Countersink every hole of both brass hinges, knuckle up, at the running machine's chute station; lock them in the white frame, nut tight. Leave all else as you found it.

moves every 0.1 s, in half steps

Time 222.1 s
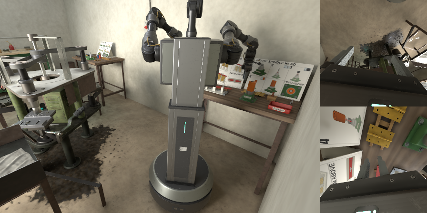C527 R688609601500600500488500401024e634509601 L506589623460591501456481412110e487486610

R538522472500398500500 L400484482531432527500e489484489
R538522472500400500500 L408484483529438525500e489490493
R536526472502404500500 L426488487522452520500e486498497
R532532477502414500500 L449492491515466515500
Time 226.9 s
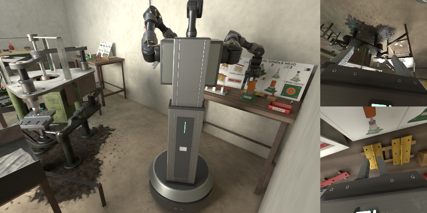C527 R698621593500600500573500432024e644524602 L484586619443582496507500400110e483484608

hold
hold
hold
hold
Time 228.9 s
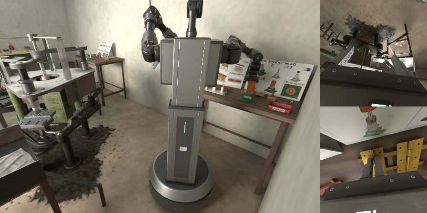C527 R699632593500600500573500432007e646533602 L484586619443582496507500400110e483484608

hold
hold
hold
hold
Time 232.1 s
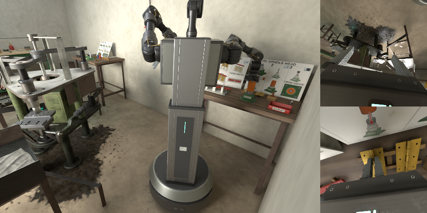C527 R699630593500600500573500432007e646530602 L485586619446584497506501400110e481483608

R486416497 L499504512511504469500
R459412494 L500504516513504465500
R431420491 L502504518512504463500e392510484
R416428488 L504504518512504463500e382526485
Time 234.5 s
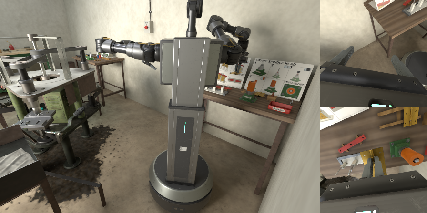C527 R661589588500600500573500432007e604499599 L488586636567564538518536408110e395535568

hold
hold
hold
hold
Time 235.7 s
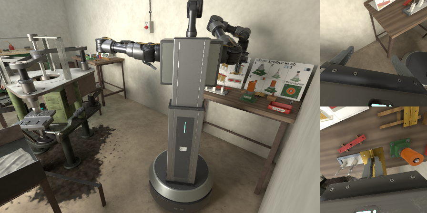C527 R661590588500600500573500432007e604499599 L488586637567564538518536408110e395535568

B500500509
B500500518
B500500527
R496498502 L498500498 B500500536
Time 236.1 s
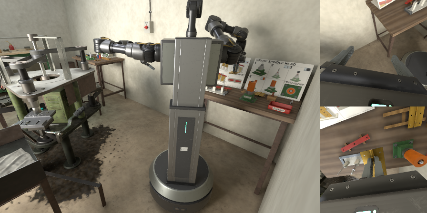C527 R657590593500600500576500435007e600499601 L482586634565564541522536409110e393535561

B500500544
L498500498 B500500550
L498500498 B500500556
B500500563
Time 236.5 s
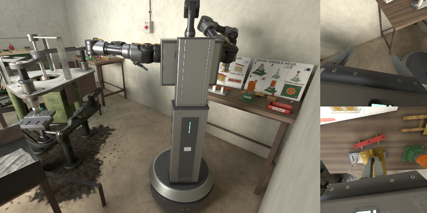C527 R643590608500600500585500447007e585499608 L465586624559564550535536413110e386535539

L498498498 B500500569
R498498500 B500500575
R498498500500498500500 B500500578
L500500498 B500500581
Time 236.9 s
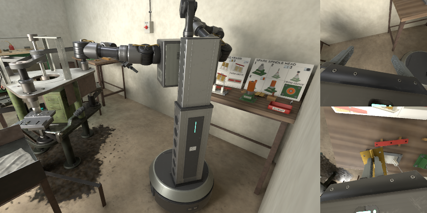C527 R619590627500600500594500467007e563499614 L441586603547564561552536423110e383535504

B500500582
B500500585
B500500585
B500500587
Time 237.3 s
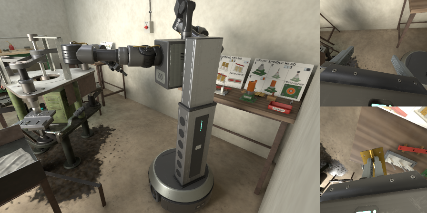C527 R592590640500600499599500488007e536499615 L423586579533564570568536435110e389535464

B500500584
B500500582
B500500580
B500500576
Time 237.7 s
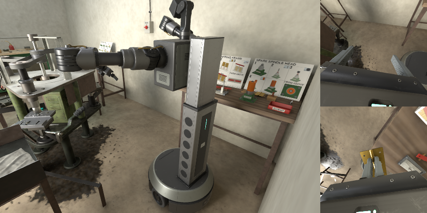C527 R554590648500600499599500515007e510499610 L408586544513564576582536456110e403535428

B500500571
B500500565
B500500558
L502500502 B500500552
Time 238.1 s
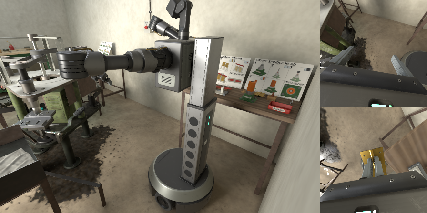C527 R527589647500600500594500534007e491499601 L403586516498564577589536473110e421535402

B500500545
R502498500 B500500538
R502498500 L500500502 B500500529
B500500520
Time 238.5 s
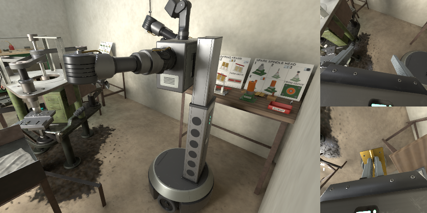C527 R512589644500600500590500544007e481499595 L403586501490564576592536483110e434535389

R502500502500502500500 B500500512
R504500502 L500498504 B501500505
B506500504
B515500508
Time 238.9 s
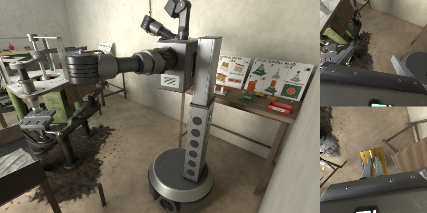C527 R508589643500600500589500546007e478499594 L403586497487564576592536485110e436535387

B525500513
B534501518
R494502503 B542501523
R496500500 L498502498 B549501527
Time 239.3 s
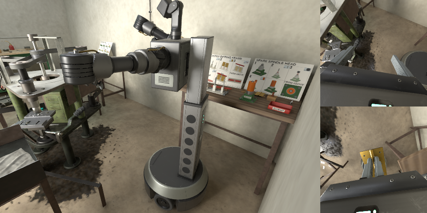C527 R492589647500600500587500550007e462499596 L394586496484564575593536490110e430535388

B556501529
B562502534
R496500500 B567502537
B570502538
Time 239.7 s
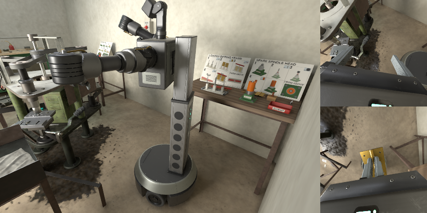C527 R453590652500600500581500558007e431499599 L371586493476564573593536499110e420535388

B572503539
B573503540
B572503538
B571502536
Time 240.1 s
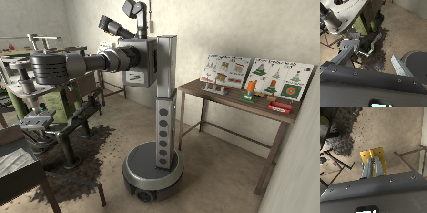C527 R409590654500600500574500567007e394499598 L346586486468564570593536510110e407535387

B568502537
B563502534
B558502533
B554502529
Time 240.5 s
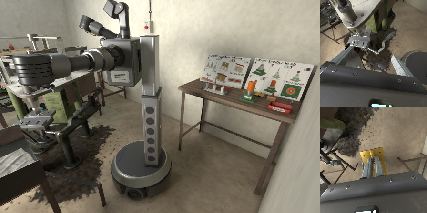C527 R370590651501600500567500575007e361499593 L325586477461564566591536519110e395535386

B546501524
B538501519
B529501516
R506496501 L504496502 B520501512
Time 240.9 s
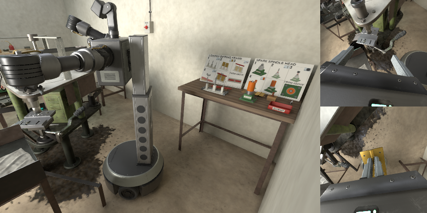C527 R346590647501600500562500579007e341499589 L312586471457564564590535525110e388535384

B511501505
hold
R504500502
hold
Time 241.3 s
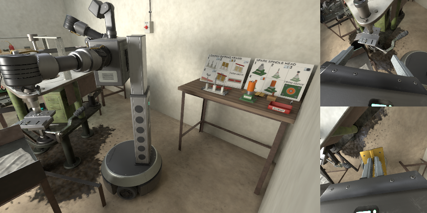C527 R343590646500600500561500579007e338499589 L310586470456564564590536526110e386535384

hold
hold
B500500500
hold
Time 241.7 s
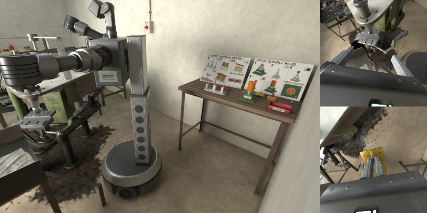C527 R343590646500600500561500579007e338499589 L310586470456564564590536526110e387535384

hold
hold
hold
hold
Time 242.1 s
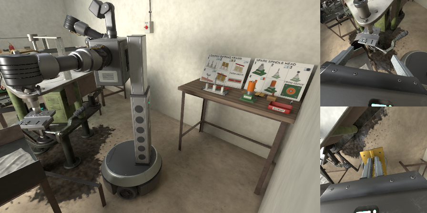C527 R343590646500600500561500579007e338499589 L310586470456564563590536526110e387535384

hold
hold
hold
hold
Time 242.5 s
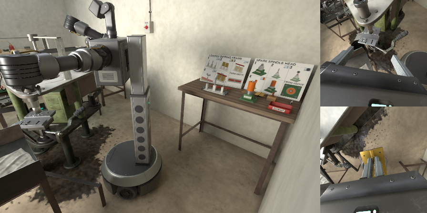C527 R343590646500600500561500579007e338499589 L310586470456564563590536526110e387535384

hold
hold
hold
hold
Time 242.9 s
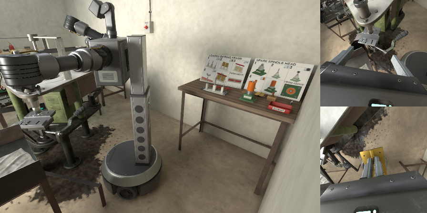C527 R343590646500600500561500579007e338499589 L310586470456564563590536526110e387535384

hold
hold
hold
hold
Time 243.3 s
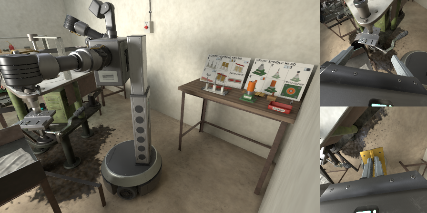C527 R343590646500600500561500579007e338499589 L310586470456564564590536526110e387535384

hold
hold
hold
hold
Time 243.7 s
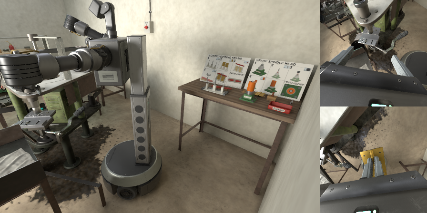C527 R343590646500600500561500579007e338499589 L310586470456564563590536526110e387535384

hold
hold
hold
hold
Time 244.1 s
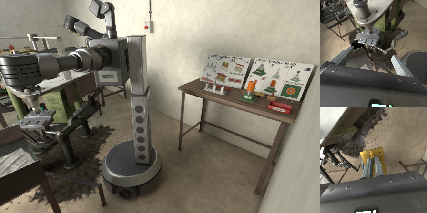C527 R343590646500600500561500579007e338499589 L310586470456564563590536526110e387535384

hold
hold
hold
hold
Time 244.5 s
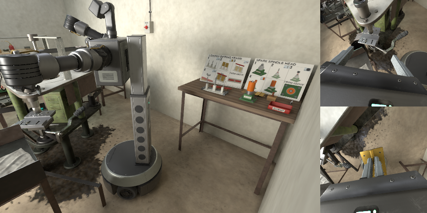C527 R343590646500600500561500579007e338499589 L310586470456564564590536526110e387535384

hold
hold
hold
hold
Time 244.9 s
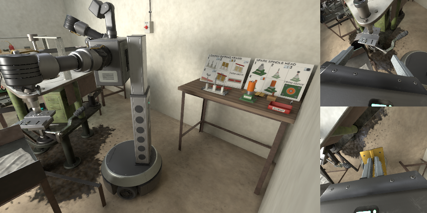C527 R343590646500600500561500579007e338499589 L310586470456564564590536526110e387535384

hold
hold
hold
hold
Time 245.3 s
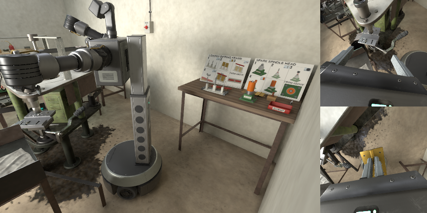C527 R343590646500600500561500579007e338499589 L310586470456564563590536526110e387535384

hold
hold
hold
hold
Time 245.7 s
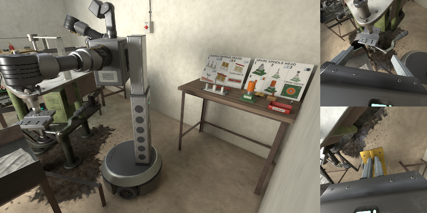C527 R343590646500600500561500579007e338499589 L310586470456564563590536526110e387535384

hold
hold
hold
hold
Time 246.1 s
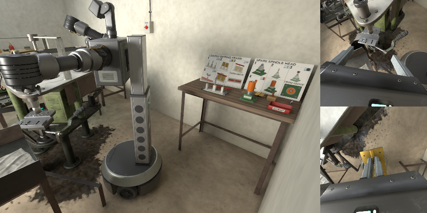C527 R343590646500600500561500579007e338499589 L310586470456564563590536526110e387535384

hold
hold
hold
hold
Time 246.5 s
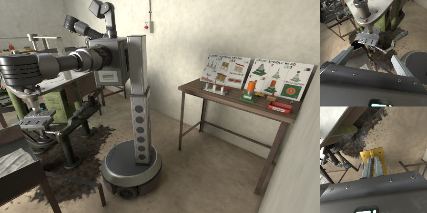C527 R343590646500600500561500579007e338499589 L310586470456564563590536526110e387535384

hold
hold
hold
hold
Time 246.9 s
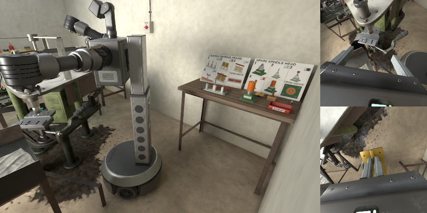C527 R343590646500600500561500579007e338499589 L310586470456564563590536526110e387535384

hold
hold
hold
hold
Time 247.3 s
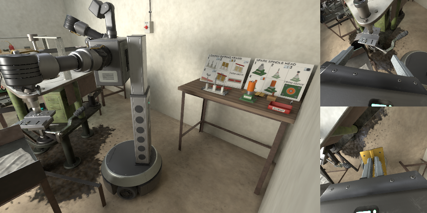C527 R343590646500600500561500579007e338499589 L310586470456564563590536526110e387535384

hold
hold
hold
hold
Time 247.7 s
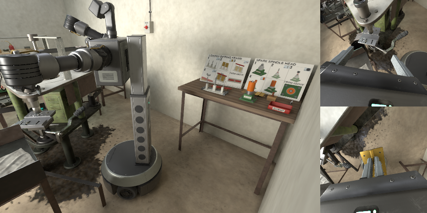C527 R343590646500600500561500579007e338499589 L310586470456564563590536526110e387535384

hold
hold
hold
hold
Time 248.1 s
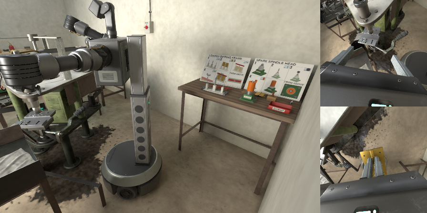C527 R343590646500600500561500579007e338499589 L310586470456564563590536526110e387535384

hold
hold
hold
hold
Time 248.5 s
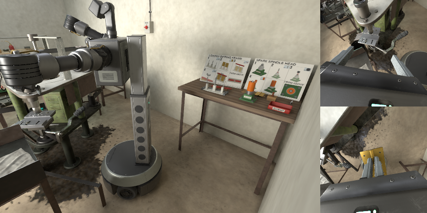C527 R343590646500600500561500579007e338499589 L310586470456564563590536526110e387535384

hold
hold
hold
hold
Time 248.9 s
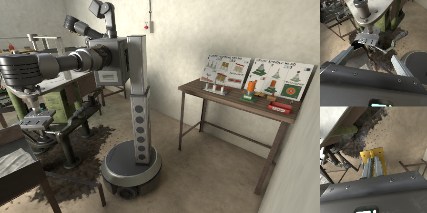C527 R343590646500600500561500579007e338499589 L310586470456564563590536526110e387535384

hold
hold
hold
hold
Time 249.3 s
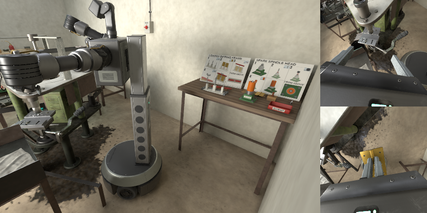C527 R343590646500600500561500579007e338499589 L310586470456564563590536526110e387535384

hold
hold
hold
hold
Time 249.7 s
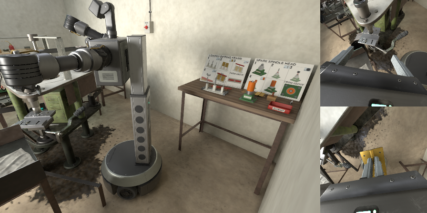C527 R343590646500600500561500579007e338499589 L310586470456564563590536526110e387535384

hold
hold
hold
hold
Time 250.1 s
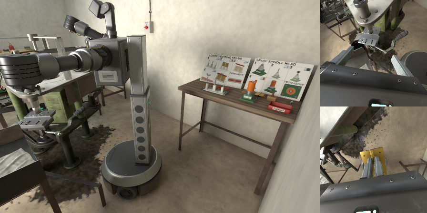C527 R343590646500600500561500579007e338499589 L310586470456564563590536526110e387535384

hold
hold
hold
hold
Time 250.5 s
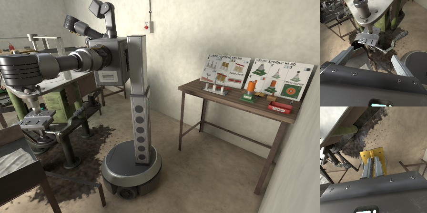C527 R343590646500600500561500579007e338499589 L310586470456564563590536526110e387535384

hold
hold
hold
hold
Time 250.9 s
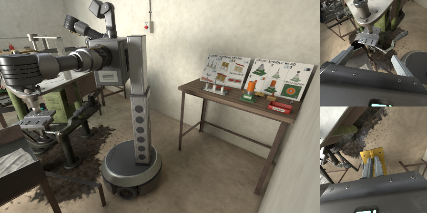C527 R343590646500600500561500579007e338499589 L310586470456564564590536526110e387535384

hold
hold
hold
hold
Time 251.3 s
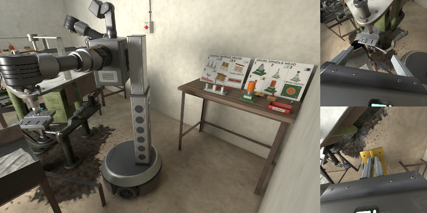C527 R343590646500600500561500579007e338499589 L310586470456564563590536526110e387535384

hold
hold
hold
hold
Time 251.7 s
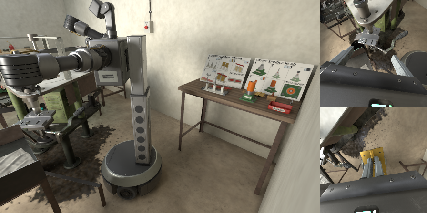C527 R343590646500600500561500579007e338499589 L310586470456564564590536526110e387535384

hold
hold
hold
hold
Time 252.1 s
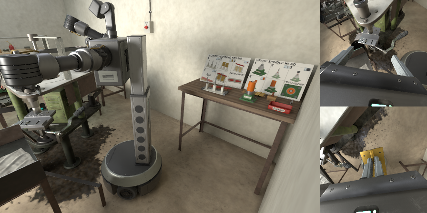C527 R343590646500600500561500579007e338499589 L310586470456564563590536526110e387535384

hold
hold
hold
hold
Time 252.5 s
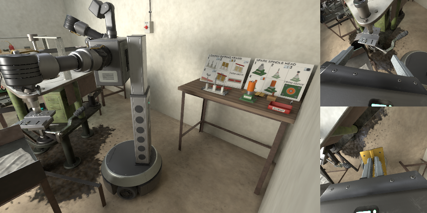C527 R343590646500600500561500579007e338499589 L310586470456564563590536526110e387535384

hold
hold
hold
hold
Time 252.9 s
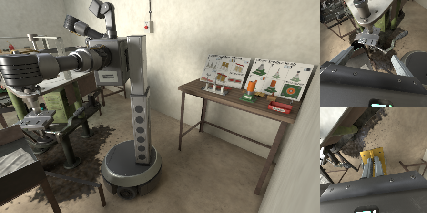C527 R343590646500600500561500579007e338499589 L310586470456564563590536526110e387535384

hold
hold
hold
hold
